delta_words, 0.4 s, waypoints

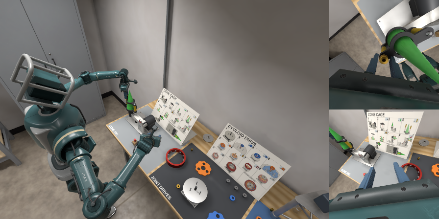R -24 789 628, 20 58 79, 97 0 -24, 53. L -279 848 1088, -2 100 -1, -6 -1 -100, 31. Base. Camera 1088, 3 67 74, 100 -5 0

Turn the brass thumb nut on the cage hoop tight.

R right 0 L left 1 tipnear 1 cw 27 close 15 B500500500
